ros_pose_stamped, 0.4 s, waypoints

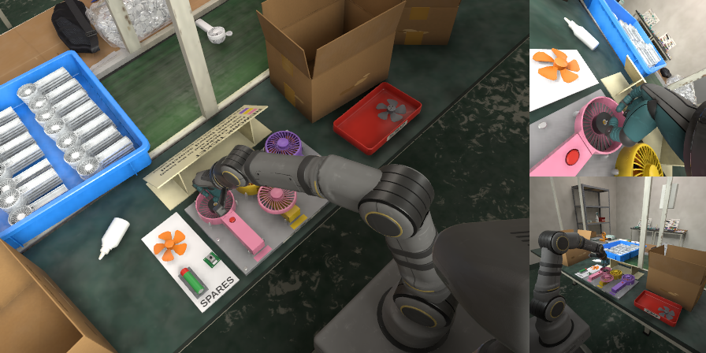R 536 151 54, 0 0 -100, 96 26 0, 6, tips 15 26 91, 15 52 91, 6 36 63. Base. Camera -3 350 922, 47 -31 -83, -66 -74 -10
pose: {position: {x: 0.5360, y: 0.1508, z: 0.0540}, orientation: {x: -0.606, y: -0.795, z: -0.002, w: 0.001}}
gripper: {position: 0.0057}
thumb: {thumb_x: 0.0146, thumb_y: 0.0260, thumb_z: 0.0906}
index: {index_x: 0.0148, index_y: 0.0524, index_z: 0.0913}
middle: {middle_x: 0.0056, middle_y: 0.0362, middle_z: 0.0626}
base: {forward: 0.0000, left: 0.0000, turn_left: 0.000}

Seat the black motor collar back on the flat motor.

pose: {position: {x: 0.5348, y: 0.1505, z: 0.0300}, orientation: {x: -0.606, y: -0.795, z: -0.002, w: 0.001}}
gripper: {position: 0.0058}
thumb: {thumb_x: 0.0146, thumb_y: 0.0259, thumb_z: 0.0906}
index: {index_x: 0.0146, index_y: 0.0525, index_z: 0.0913}
middle: {middle_x: 0.0056, middle_y: 0.0362, middle_z: 0.0628}
base: {forward: 0.0002, left: 0.0000, turn_left: 0.000}
